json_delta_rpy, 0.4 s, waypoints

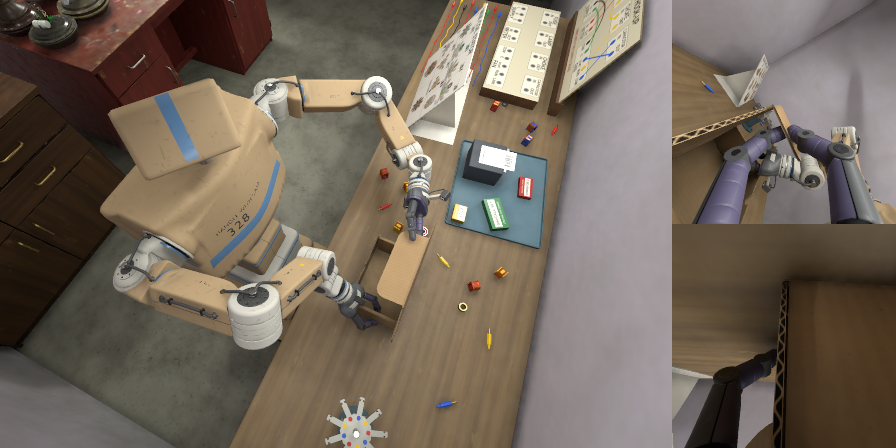R 522 -101 821, 67 -2 -74, 1 100 -1, 4, tips 0 -10 145, 0 10 145. L 537 85 1012, 23 -97 12, -47 0 88, 0, tips 0 11 145, 0 -3 145. Base. Camera 514 -291 1785, -20 39 -90, 91 42 -3

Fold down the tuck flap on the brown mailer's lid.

{"right": {"position": {"x": 1.6, "y": -1.1, "z": -0.7}, "rotation": {"roll": -0.4, "pitch": -2.0, "yaw": -0.3}, "grip": 0.00, "thumb": {"thumb_x": 0.0, "thumb_y": 13.8, "thumb_z": -6.5}, "index": {"index_x": 0.0, "index_y": -20.3, "index_z": -10.3}}, "left": {"position": {"x": 14.1, "y": 1.0, "z": -27.7}, "rotation": {"roll": 0.1, "pitch": -11.0, "yaw": 0.4}, "thumb": {"thumb_x": 0.0, "thumb_y": -26.0, "thumb_z": -15.2}, "index": {"index_x": 0.0, "index_y": 30.2, "index_z": -21.5}}, "base": {"forward": 0.2, "left": 0.2, "turn_left": 0.0}}
